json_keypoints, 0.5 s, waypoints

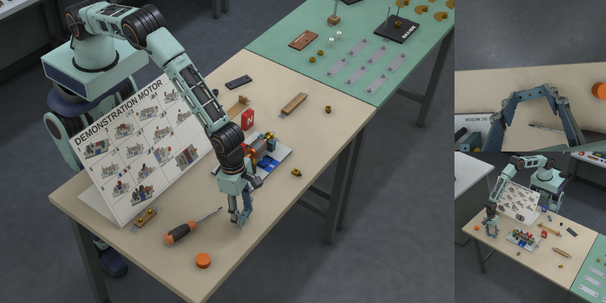R 695 -94 50, 17 4 -98, 20 -98 0, 59. Base. Camera 1276 -914 1301, -43 56 -71, 79 61 0
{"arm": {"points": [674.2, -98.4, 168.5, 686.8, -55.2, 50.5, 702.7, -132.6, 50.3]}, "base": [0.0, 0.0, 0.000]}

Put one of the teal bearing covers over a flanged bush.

{"arm": {"points": [639.4, -15.6, 223.5, 633.7, 24.9, 105.4, 677.1, -29.4, 105.2]}}
